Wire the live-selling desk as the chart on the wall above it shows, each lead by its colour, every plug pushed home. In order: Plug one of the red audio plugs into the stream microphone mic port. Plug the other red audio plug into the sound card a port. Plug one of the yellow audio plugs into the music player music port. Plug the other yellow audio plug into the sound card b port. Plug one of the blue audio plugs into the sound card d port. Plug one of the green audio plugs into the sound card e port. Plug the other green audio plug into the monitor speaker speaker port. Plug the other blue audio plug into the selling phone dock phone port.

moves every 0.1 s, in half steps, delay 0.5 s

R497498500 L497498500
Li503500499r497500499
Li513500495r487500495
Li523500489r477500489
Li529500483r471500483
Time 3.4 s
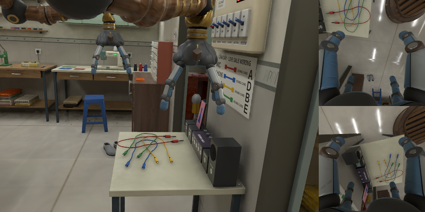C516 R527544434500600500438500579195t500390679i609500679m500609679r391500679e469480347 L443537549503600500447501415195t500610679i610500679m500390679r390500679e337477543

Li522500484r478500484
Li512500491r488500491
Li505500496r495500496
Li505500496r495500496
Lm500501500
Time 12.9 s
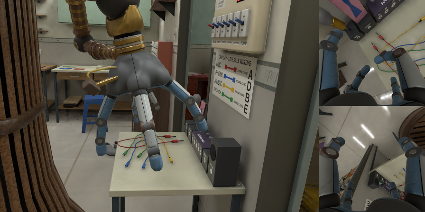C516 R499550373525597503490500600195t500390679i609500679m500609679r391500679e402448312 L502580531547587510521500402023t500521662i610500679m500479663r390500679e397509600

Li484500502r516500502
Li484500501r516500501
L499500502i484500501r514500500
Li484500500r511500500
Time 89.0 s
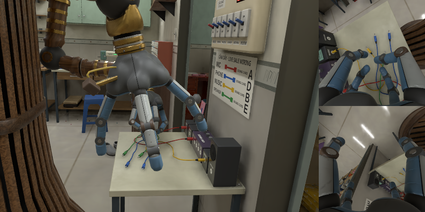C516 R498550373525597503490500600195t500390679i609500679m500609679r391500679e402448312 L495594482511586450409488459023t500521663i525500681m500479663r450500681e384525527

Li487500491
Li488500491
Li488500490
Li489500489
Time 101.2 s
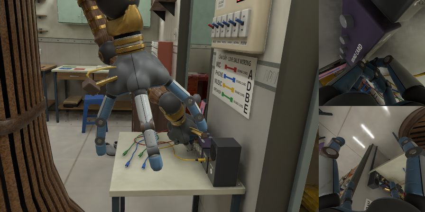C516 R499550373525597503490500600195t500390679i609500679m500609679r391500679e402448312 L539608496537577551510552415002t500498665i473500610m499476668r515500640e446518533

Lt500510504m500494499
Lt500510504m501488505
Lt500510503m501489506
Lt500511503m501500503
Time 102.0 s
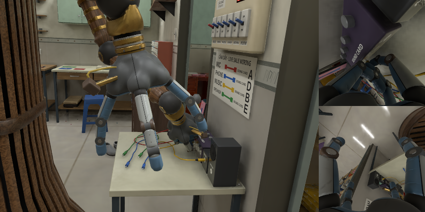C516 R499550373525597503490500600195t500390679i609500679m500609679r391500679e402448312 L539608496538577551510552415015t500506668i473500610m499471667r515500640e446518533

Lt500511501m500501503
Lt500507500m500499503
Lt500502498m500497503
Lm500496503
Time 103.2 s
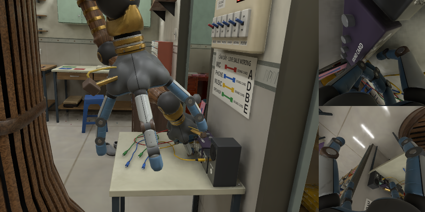C516 R499550373525597503490500600195t500390679i609500679m500609679r391500679e402448312 L538608497540576551510552415044t500532670i473500610m500469678r515500640e444519533

L492500503501506490500t500503502
Lm498495500
Lm499496499
Lm500498499
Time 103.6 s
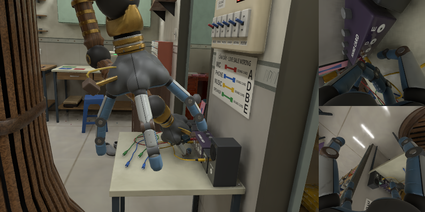C516 R498550373525597503490500600195t500390679i609500679m500609679r391500679e402448312 L535608497556569547509551415046t500534673i473500610m501469679r515500640e429524536

Lm501500499
Lm502502501
Lm502503501
L499498502t500495505m501507501
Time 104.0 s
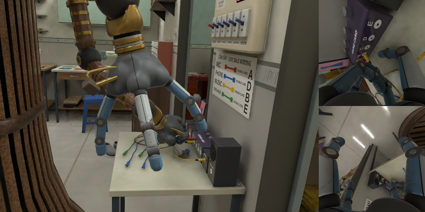C516 R499550373525597503490500600195t500390679i609500679m500609679r391500679e402448312 L534608497563564544508551414052t500538676i473500610m499466680r515500640e421525535

Lm500514494
Lt500495505m499514494
Lt500489500m499514493
Lt500485497m499513492
Lt500482495m500513492
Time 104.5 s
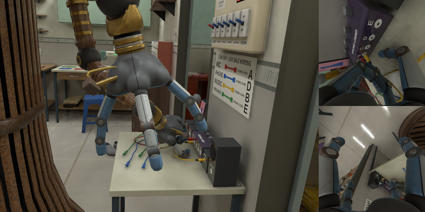C516 R499550373525597503490500600195t500390679i609500679m500609679r391500679e402448312 L534608497563564544508551415051t500538676i473500610m501467679r515500640e421525535

Lt500482493m500513491
Lt500482492m500512491
Lt500482491m500512491
Lt500479487
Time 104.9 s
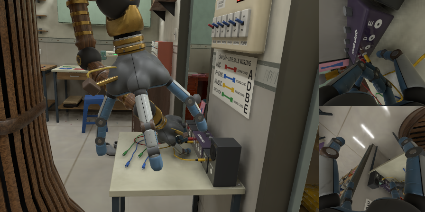C516 R499550373525597503490500600195t500390679i609500679m500609679r391500679e402448312 L534608497563564544508551415029t500531682i473500610m500482673r515500640e421525535

Lt500481487m500513491
Lt500483488m500515490
Lm500516489
L500498503t500484488
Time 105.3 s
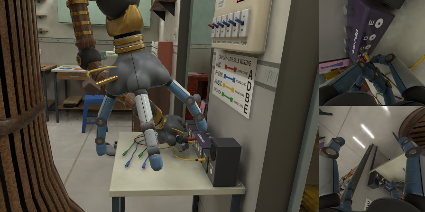C516 R499550373525597503490500600195t500390679i609500679m500609679r391500679e402448312 L534608498563564545508551415002t500510676i473500610m500489669r515500640e421525535

L508498507e518498507
L513496509e523496510
L521494510
L523494510
L525492511
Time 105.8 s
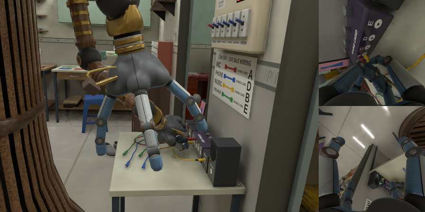C516 R499550373525597503490500600195t500390679i609500679m500609679r391500679e402448312 L534608497563564544508551415000t500506675i473500610m500487670r515500640e421525535

L525492511
L523494510
L522494508
L523494507
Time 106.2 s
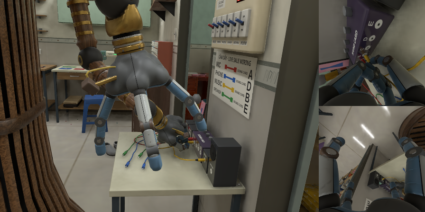C516 R498550373525597503490500600195t500390679i609500679m500609679r391500679e402448312 L535608498562564544508551415000t500506675i473500610m499486669r515500640e423525536

L518494507
L508494509
L505494510
hold
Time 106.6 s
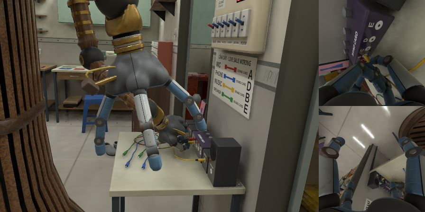C516 R498550373525597503490500600195t500390679i609500679m500609679r391500679e402448312 L535608498562565544507551415000t500505674i473500610m498486669r515500640e424525536

hold
hold
L505492510
hold
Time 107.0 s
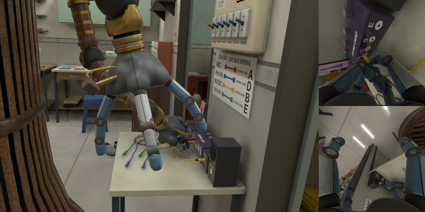C516 R499550373525597503490500600195t500390679i609500679m500609679r391500679e402448312 L535608498562564544508551414000t500505674i473500610m499486669r515500640e423525536

L512492511
L521492513
L524492513
L525492511
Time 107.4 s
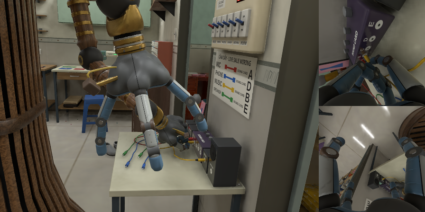C516 R499550373525597503490500600195t500390679i609500679m500609679r391500679e402448312 L535608498563564544508551414000t500506674i473500610m499486669r515500640e422525536

L521492510
L519492509
L520494507
L518494507
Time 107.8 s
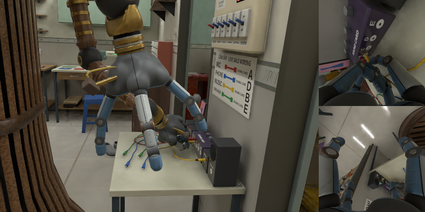C516 R498550373525597503490500600195t500390679i609500679m500609679r391500679e402448312 L535608498563564544507551414000t500506675i473500610m500486669r515500640e422525536

L509494508
L499494507
L498494509
hold
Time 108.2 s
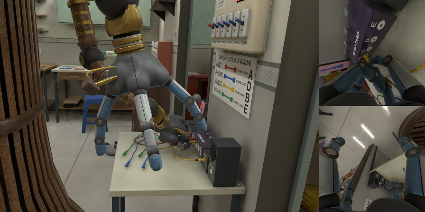C516 R498550373525597503490500600195t500390679i609500679m500609679r391500679e402448312 L536608498562565544507551414000t500505674i473500610m499486669r515500640e424525537

L500494506
hold
Lt500503500m500495500
Lt500511503m500494500
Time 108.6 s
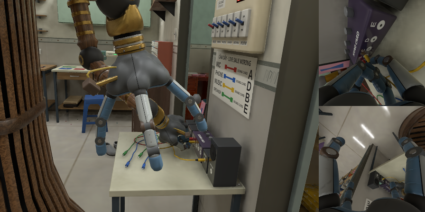C516 R499550373525597503490500600195t500390679i609500679m500609679r391500679e402448312 L536608498563564544508551414000t500506675i473500610m500486670r515500640e423525536

Lt500511503m499494500
Lt500511503m499491503
Lt500511502m500489506
Lt500510502m500496504
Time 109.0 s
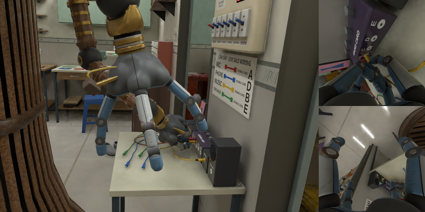C516 R499550373525597503490500600195t500390679i609500679m500609679r391500679e402448312 L535608498563564544508551414000t500506675i473500610m500486670r515500640e422525536

Lt500504500m500501502
Lt500499498m500502502
Lt500497498
Lt500496497m500499502
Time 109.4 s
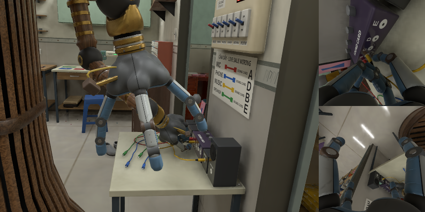C516 R499550373525597503490500600195t500390679i609500679m500609679r391500679e402448312 L536607499563564544508551415019t500518678i473500610m500479670r515500640e422525536

Lt500496497m500499502
Lt500496497m500500502
Lt500496497
Lt500497497m501499502
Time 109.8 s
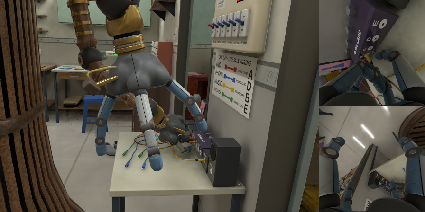C516 R499550373525597503490500600195t500390679i609500679m500609679r391500679e402448312 L536607499563564544508551415030t500525678i473500610m500475675r515500640e422525536

L494496500t500499499m501496503
L487490497m501493504
L474484490t500501501m500491504
L465478485499502502500t500500499m500497500
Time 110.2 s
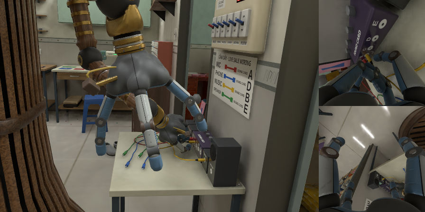C516 R498550373525597503490500600195t500390679i609500679m500609679r391500679e402448312 L536607499563564544508551415023t500519674i473500610m500476677r515500640e422525536

L462474483492506503500m499502498
L466470481485510505500
L469470481479514509500t500500498
L472470484477516512500e407490448
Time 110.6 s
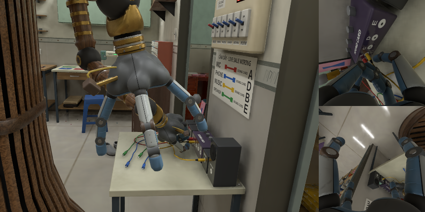C516 R499550373525597503490500600195t500390679i609500679m500609679r391500679e402448312 L534606498563564544508551415027t500518673i473500610m501472680r515500640e420525536

L473470485475518513500t500499498m500501500e428490461
L476470485474518515500t500498498e454494489
L475472483476518516500t500498497e475498507
L475472483476518516500t500498497e486498509
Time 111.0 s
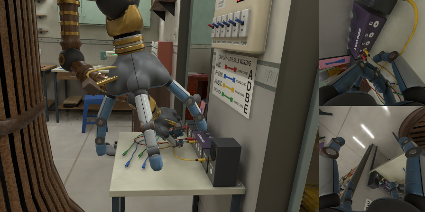C516 R498550373525597503490500600195t500390679i609500679m500609679r391500679e402448312 L527600493562570535501544410027t500518672i473500610m500472679r515500640e403527529

L473474482476518519500t500498498
L476474482477516520500
L482478484483514517500t500499499
L486484488489510512500
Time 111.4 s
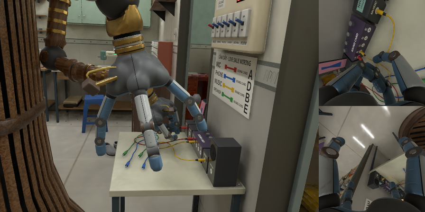C516 R498550373525597503490500600195t500390679i609500679m500609679r391500679e402448312 L521594488557582512484525404024t500516669i473500610m500472679r515500640e387525521

L491492495493506508500
hold
Lt500500501
Lt500501501
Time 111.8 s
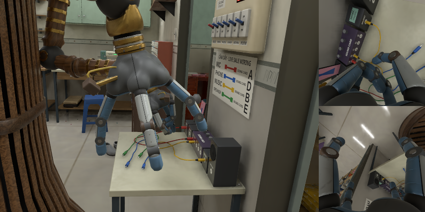C516 R499550373525597503490500600195t500390679i609500679m500609679r391500679e402448312 L515589483546588490470505405022t500514666i473500610m500473679r515500640e384524523

Lt500495497i515500534m500518484r487500518
L493498499500510500500t500501497i579500574m500513484r416500548
L485498495500522500500t500507497i659500553m500502487r340500514
L480500493500534500500t500507497i660500514m500495495r359501493
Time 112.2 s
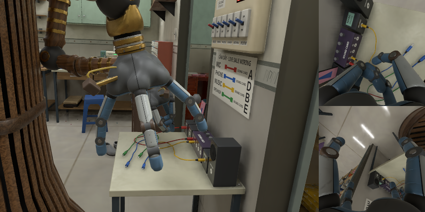C516 R499550373525597503490500600195t500390679i609500679m500609679r391500679e402448312 L514587482541590485466500406021t500514666i473500610m500473679r515500640e385525523

L474500490500544500500t500505499i604500474m500495499
L471498491500548500500r479500485
L471498488499550502500i509500493r493500494
L474500488499550502500i502500498
L474500488500548500500
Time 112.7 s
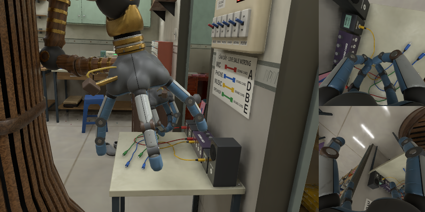C516 R499550373525597503490500600195t500390679i609500679m500609679r391500679e402448312 L512587481539590481456500410015t500518663i580500686m500483663r400500684e384525524

L472498489500548500500
L471498488500550503500
L471500488500550503500
L474500488500550503500
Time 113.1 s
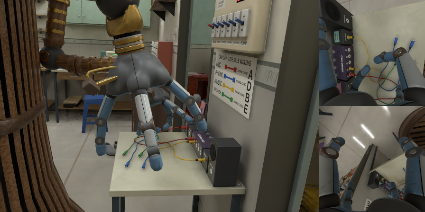C516 R498550373525597503490500600195t500390679i609500679m500609679r391500679e402448312 L506587477530590468426500433022t500521663i645500658m500479663r355500659e384525527

L474500488500548503500
L474498488499546502500
L478498492499538502500
L485498495500526500500
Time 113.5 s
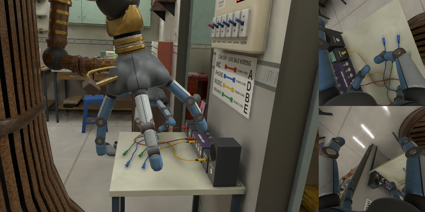C516 R499550373525597503490500600195t500390679i609500679m500609679r391500679e402448312 L499587474516590459406501466022t500521663i645500658m500479663r354500658e388526529

L493498496500514500500
L496500499
hold
hold
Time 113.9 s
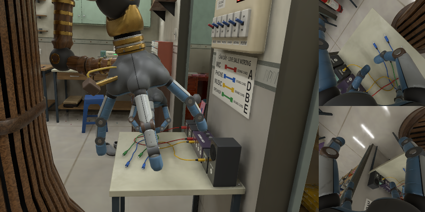C516 R499550373525597503490500600195t500390679i609500679m500609679r391500679e402448312 L494587471501590457400500498022t500521663i646500658m500479663r354500658e393526531

Lr497500496
Li490500508r506500505
Li487500510r513500510
Li486500510r513500510
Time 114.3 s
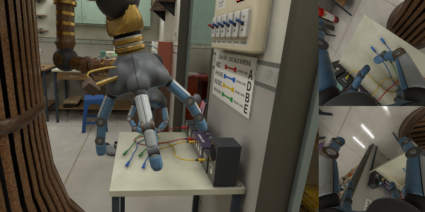C516 R499550373525597503490500600195t500390679i609500679m500609679r391500679e402448312 L492588470496590457401500511022t500521663i646500658m500479663r354500658e396527532

Li486500509r514500510
Li486500508r514500509
Li485500508r515500508
Li485500507r515500508
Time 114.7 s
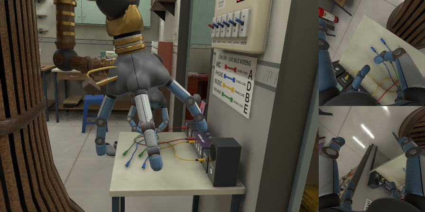C516 R499550373525597503490500600195t500390679i609500679m500609679r391500679e402448312 L492588470496590457401500511022t500521663i638500664m500479663r359500661e396527532

Li485500506r515500507
Li484500506r515500506
Li484500505r516500506
Li484500504r516500505
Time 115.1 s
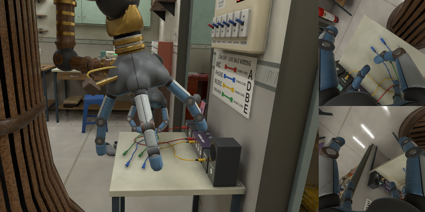C516 R499550373525597503490500600195t500390679i609500679m500609679r391500679e402448312 L492588470496590457401500511022t500521663i623500673m500479663r374500672e396527532

Li484500504r516500504
L497500503i484500503r516500503
L497502503499500502500i484500502r516500503
L497504503499500504500i484500501r516500502
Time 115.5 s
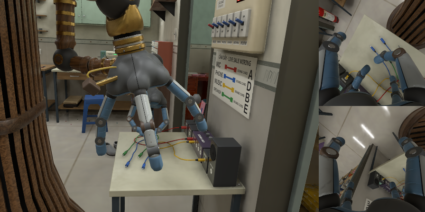C516 R499550373525597503490500600195t500390679i609500679m500609679r391500679e402448312 L492588470496590457401500510022t500521663i604500681m500479663r393500681e396527532

L499506504499500504500i484500501r516500501
L498508506497500503500i484500500r512500500
L496508507496500505500i484500499r509500499
L496510507496498507500i484500499r507500499
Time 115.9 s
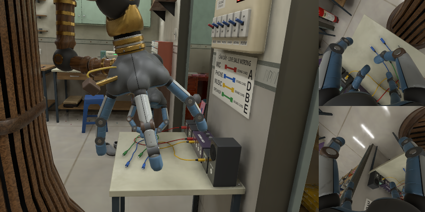C516 R499550373525597503490500600195t500390679i609500679m500609679r391500679e402448312 L492588470496590457401500511022t500521663i584500686m500479663r413500686e396527532

L499512507496498507500i484500498r506500499
L498512506496500507500i484500497r506500499
L496512507496500507500i485500496r505500498
L498508506498500506500i485500496r505500498
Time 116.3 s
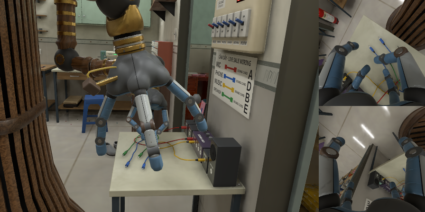C516 R499550373525597503490500600195t500390679i609500679m500609679r391500679e402448312 L492590471492589455401496511022t500521663i562500686m500479663r432500687e397527532

L498506506i485500495r505500498
L497504503499500502500i485500495r505500498
L497502503499500502500i486500494r505500498
Li486500493r505500498
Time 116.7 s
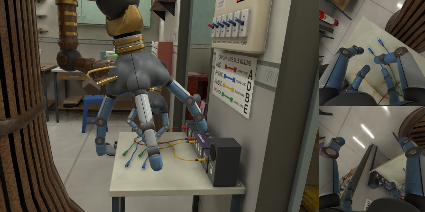C516 R499550373525597503490500600195t500390679i609500679m500609679r391500679e402448312 L491592472488587453401491510022t500521663i544500684m500479663r438500686e399527533

Li486500493r505500498
Li487500492r505500498
Li487500492r504500498
Li493500499
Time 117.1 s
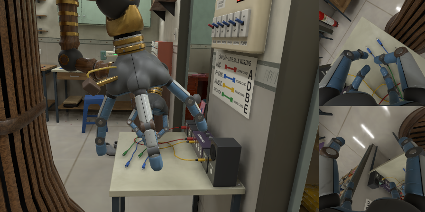C516 R499550373525597503490500600195t500390679i609500679m500609679r391500679e402448312 L491594472485586452401489510022t500521663i524500677m500479663r446500682e401527533

Li488500491r501500499
Li488500490
Li489500490
Li490500489
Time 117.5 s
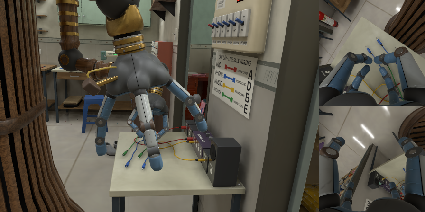C516 R499550373525597503490500600195t500390679i609500679m500609679r391500679e402448312 L491594473485586452401489510022t500521663i507500667m500479663r452500680e401527533

Li490500489
Li490500489
Li491500488
Li492500488
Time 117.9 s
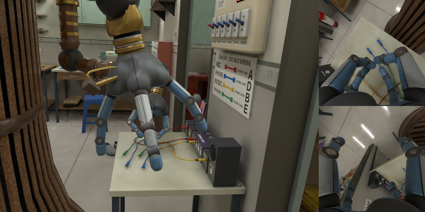C516 R499550373525597503490500600195t500390679i609500679m500609679r391500679e402448312 L491594472485586452401489510022t500521663i494500658m500479663r453500679e401527533

Li492500488
Li493500488
Li495500490
Li498500493
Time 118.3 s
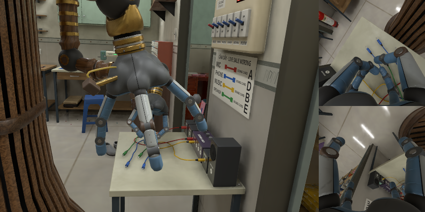C516 R499550373525597503490500600195t500390679i609500679m500609679r391500679e402448312 L491594472485586452401489510022t500521663i483500646m500479663r453500679e401527533

Li499500494r508500501
Li500500495r506500501
Li500500495r513500496
Li500500495r514500495
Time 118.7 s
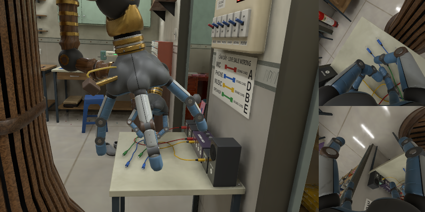C516 R499550373525597503490500600195t500390679i609500679m500609679r391500679e402448312 L491594472485586452401489510022t500521663i473500630m500479663r453500679e401527533

Li501500495r514500495
Li501500495r514500494
Li501500495r513500493
Li501500496r513500493
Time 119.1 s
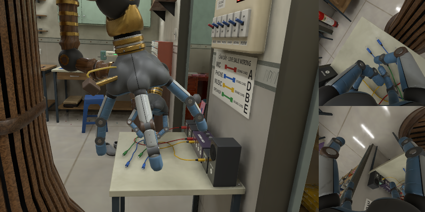C516 R499550373525597503490500600195t500390679i609500679m500609679r391500679e402448312 L491594472485586452401489510022t500521663i473500623m500479663r460500679e401527533

Lr512500492
Lr512500492
Lr512500491
Lr511500491
